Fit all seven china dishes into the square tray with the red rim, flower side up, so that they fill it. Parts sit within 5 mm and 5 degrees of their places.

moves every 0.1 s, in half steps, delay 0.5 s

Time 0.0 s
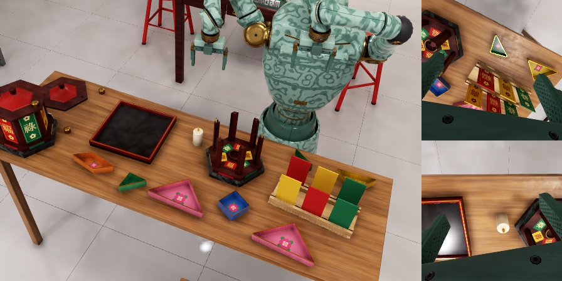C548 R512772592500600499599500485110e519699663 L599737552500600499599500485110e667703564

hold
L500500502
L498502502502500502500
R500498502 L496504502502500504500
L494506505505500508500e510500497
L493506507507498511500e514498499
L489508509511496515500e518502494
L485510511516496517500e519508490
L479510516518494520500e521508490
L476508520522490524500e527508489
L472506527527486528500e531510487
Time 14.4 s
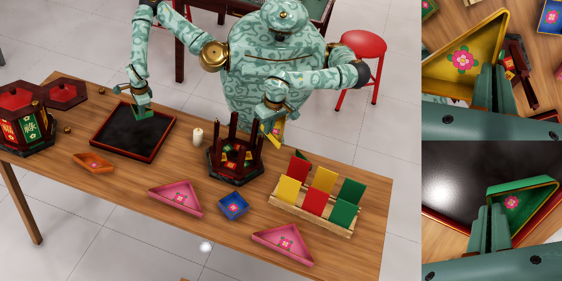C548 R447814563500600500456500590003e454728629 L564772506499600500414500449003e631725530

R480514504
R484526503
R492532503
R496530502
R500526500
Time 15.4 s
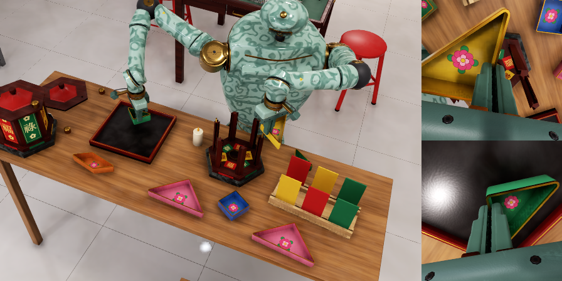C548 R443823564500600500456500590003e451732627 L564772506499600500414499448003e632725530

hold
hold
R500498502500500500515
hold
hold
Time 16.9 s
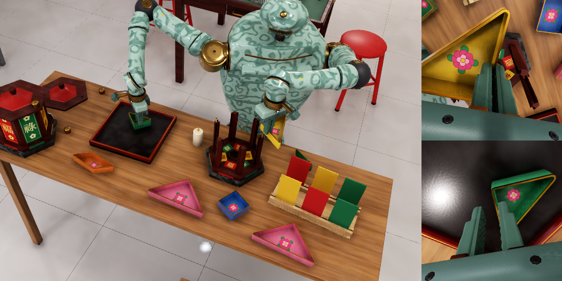C548 R445821560500600500460500592018e450731624 L564772506499600500414499448003e631725530

R555492403498534500500e475560408
R559494404498534502500
R562494406498534502500
R566494408498534500500
R570492409498536500500
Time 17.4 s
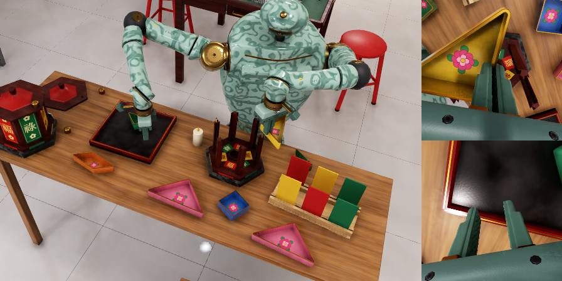C548 R456818533500600501488499599030e441738600 L564772506499600500414499448003e631725530

R574492415498536502500e540606388
R579492416498534502500e550570389
R583492422498534502500
R586494426498536500500
R588492430498536500500
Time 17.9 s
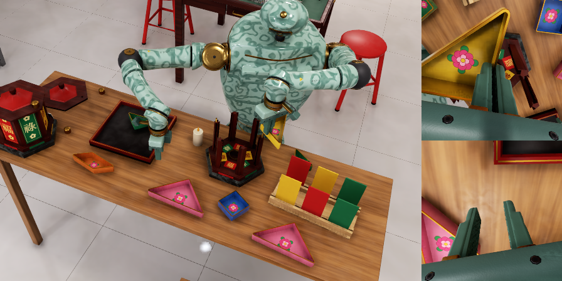C548 R473816509501600501520499598030e440766573 L564772506499600500414499448003e631725530

R590492435498534500500
R593492439498534500500
R595494441498534500500
R597494445498534500500
R596494451498532500500e583494442
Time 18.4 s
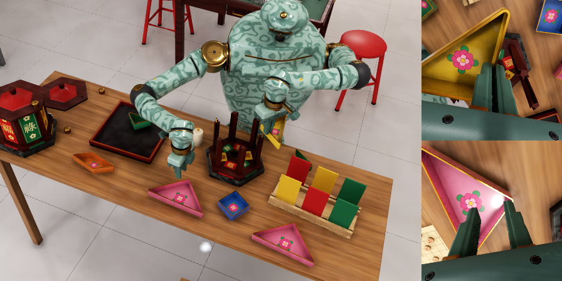C548 R495815488500600501550499587030e455778546 L564772506499600500414499448003e631725530

R581494462498526498500
R562496474498520498500
R531500487
hold
hold
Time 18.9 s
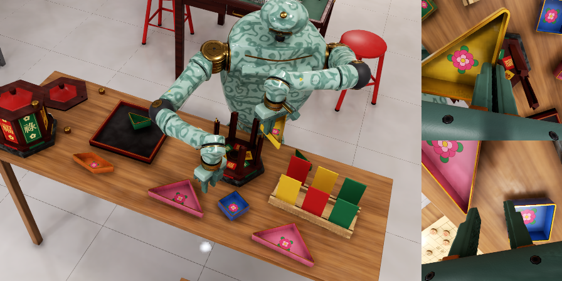C548 R521813473500600501573500568030e476775526 L564772506499600500414499448003e631725530

R500498502
R502502500500502500500
R506520495
R509544489500502500500
R511568487
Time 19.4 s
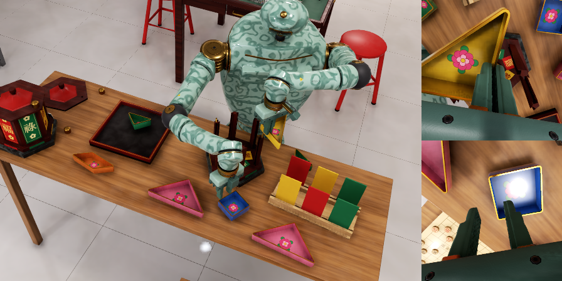C548 R529813469500600500579500561030e483775523 L564772506499600500414499448003e631725530

R511580487
R505568493498502500500
R502548498
R500524502
R500508502
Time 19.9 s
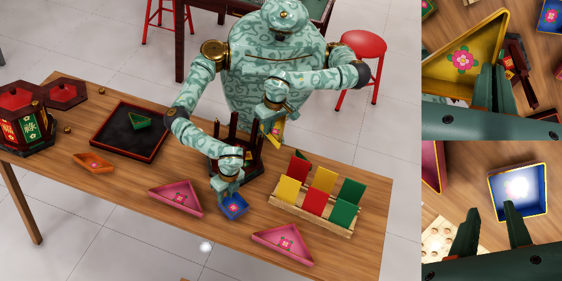C548 R531819467500600501580499560030e485777522 L564772506499600500414499448003e632725530

hold
hold
R500498502500500500470
hold
hold
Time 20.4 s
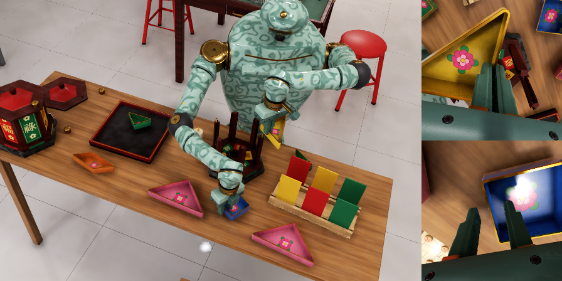C548 R532833466500600500581500559030e489786524 L564772506499600500414499448003e631725530

hold
hold
hold
R500486500
R498472502
R485452507500496500500
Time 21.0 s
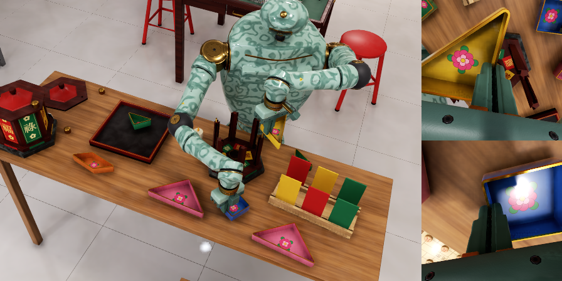C548 R532833466500600500580500559003e488786524 L564772506499600500414499448003e631725530

R465440515500490500500
R436446524502480500500e446480519
R411462534502474500500e429492537
R400478543502470500500
R398484548502470500500
R400488553502468500500
R401490555502468500500
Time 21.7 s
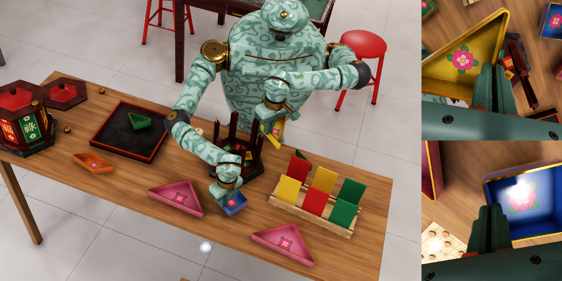C548 R528824467500600500578500562003e484782524 L564772506499600500414499448003e632725530

R403492559502468500500
R405490561502468500500 L500498502500500498500
R408490565502468500500e441486582
R410492569500466500500
R412494572502466500500
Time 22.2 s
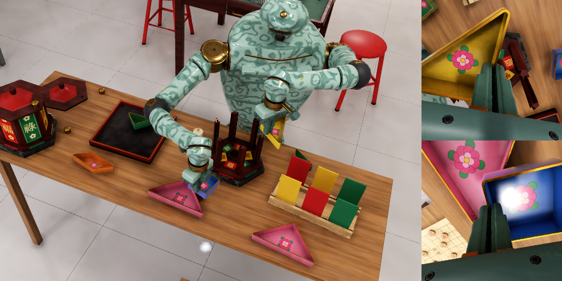C548 R503818478500600500559500580003e464780537 L564772506499600500414499448003e632725530

R415496576502468500500
R419496580502468500500
R423496581502468500500
R426494585502468500500
R428496587500468500500
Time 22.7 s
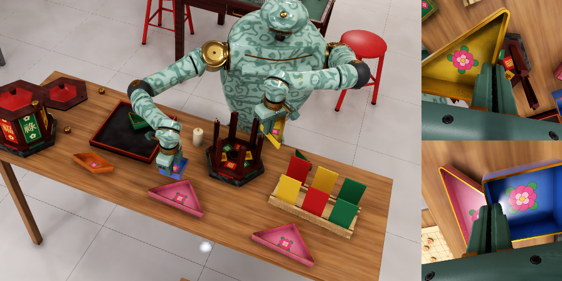C548 R478816494500600500533500594003e447776558 L564772506500600500414500448003e631725531

R430496591500468500500e516402585
R434496592500468498500e519434581
R438496594500468498500e521452580
R442496594500468500500e523464578
R445496597502470500500e525476576
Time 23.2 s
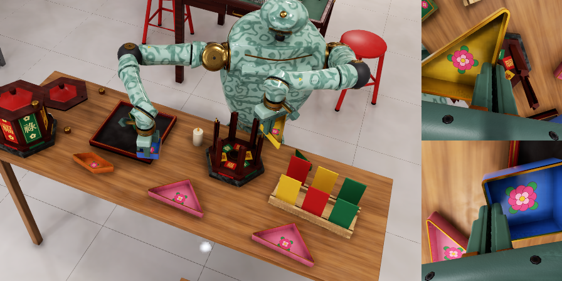C548 R456816514500600500504500600003e438751584 L564772506500600500414500448003e631725531

R451498595502470500500
R461498580502476500500
R473498559500482500500
R485498532
hold
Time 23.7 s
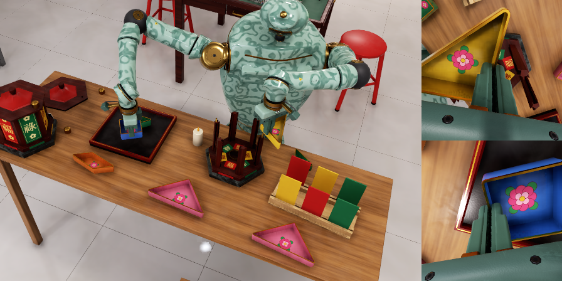C548 R437815541500600499472501596003e445731611 L564772506500600500414500448003e631725531

hold
hold
R494512499
R490526497
R492534497
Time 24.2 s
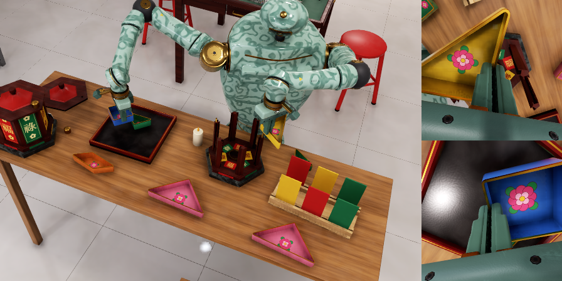C548 R429815557500600499457501590003e449730621 L564772506500600500414500448003e631725531

R498534500
R504532502
R504528504
R504526502
R502522502
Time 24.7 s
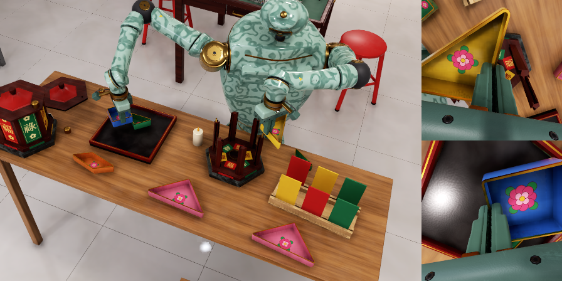C548 R428819556500600500457500590003e447732619 L564772506500600500414500448003e631725531

R500512502
hold
R500500500500498500500
hold
R500498500
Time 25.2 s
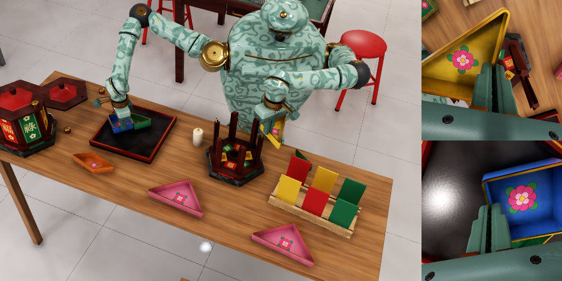C548 R428828556500600500457500590003e446735616 L564772506500600500414500448003e631725531

R500498500500500500515
hold
hold
R502498502
R502496502
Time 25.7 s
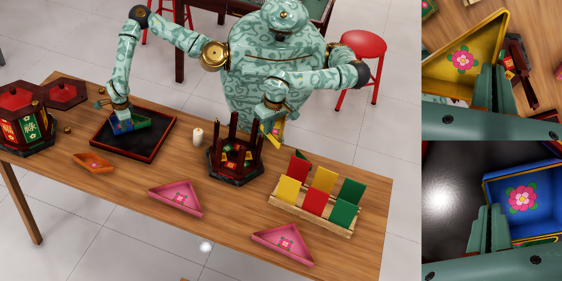C548 R428829556500600500456500590003e445735616 L564772506500600500414500448003e631725531

R500486502
R502474498
R513460485
R527454467500502500500
R547464443e491498471
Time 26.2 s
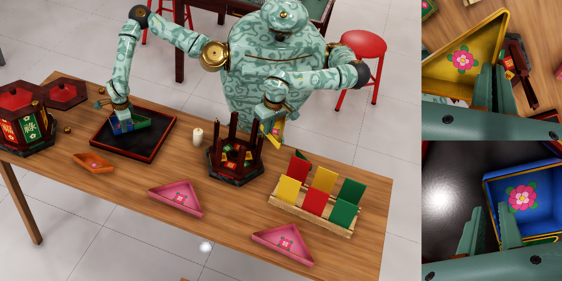C548 R428828556500600500456500590018e445735616 L564772506500600500414500448003e631725531

R563480424500502500512e481510450
R570490413500504500500e476522434 L500498500
R572492413e475532428
R570490413500502500500e477544424
R570488413500504500500
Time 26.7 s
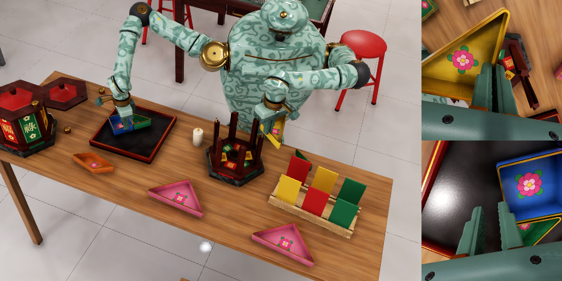C548 R432820551500600500457500590018e446732616 L564772506500600500414500448003e631725531

R570490411
R570490411498502500500
R572490411498502502500
R570490413498504502500
R570490411498504500500e536602390
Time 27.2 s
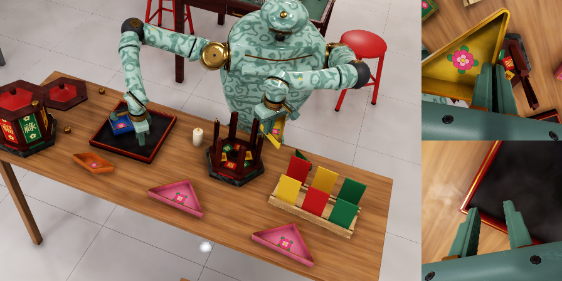C548 R451817528500600500460500591030e441739599 L564772506500600500414500448003e631725531

R568488413498504500500
R558488428
R544492450
R524496474
hold
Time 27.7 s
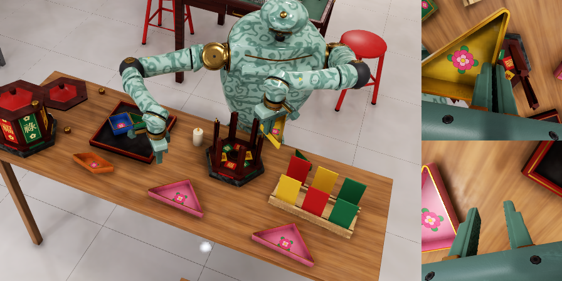C548 R472815502501600501463500593030e442770568 L564772506500600500414500448003e631725531

hold
hold
hold
hold
R506520503500502500500
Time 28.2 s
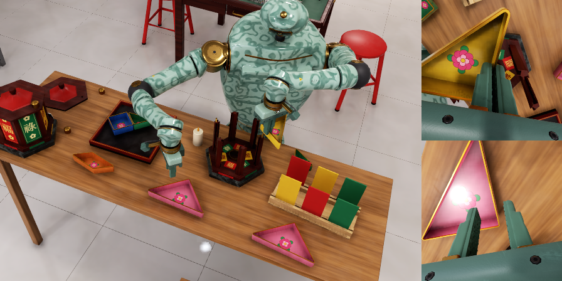C548 R482813491500600500464500593030e450776553 L564772506500600500414500448003e631725531

R513546507
R517570508500502500500
R517580506
R511568505
R504546504
R502524502
